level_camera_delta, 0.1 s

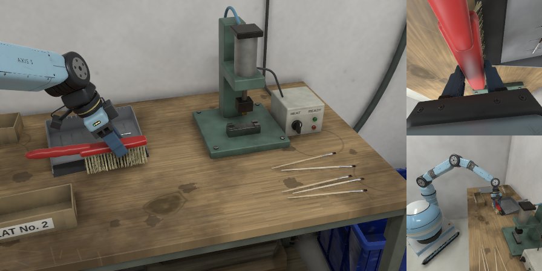R -219 577 892, 40 91 13, -31 0 95, 40. Camera 1424, -1 53 85, 100 2 0

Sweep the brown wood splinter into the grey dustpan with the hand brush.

R505513490500501501491
